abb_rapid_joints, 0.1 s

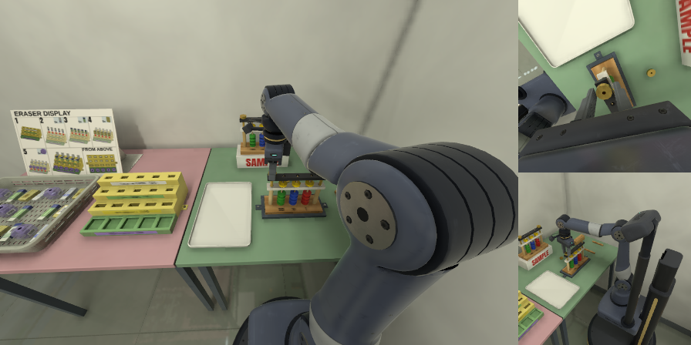R joints -13 14 74 0 92 -68, 447 93 177, 0 1 -100, 99 -16 0, 34. Torso joints 304. Base. Camera 25 151 539, 76 -3 -65, -3 -100 0
MoveAbsJ [-13.2,14.3,73.7,0.5,92.0,-67.6], vmax, fine, tool0;
g_MoveTo 33.5;
Set_torso [304.0];
Set_base [0.0,0.0,0.0];

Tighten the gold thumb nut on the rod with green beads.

MoveAbsJ [-13.2,14.2,73.9,0.3,91.6,-95.2], vmax, fine, tool0;
Set_base [0.1,-0.1,0.0];
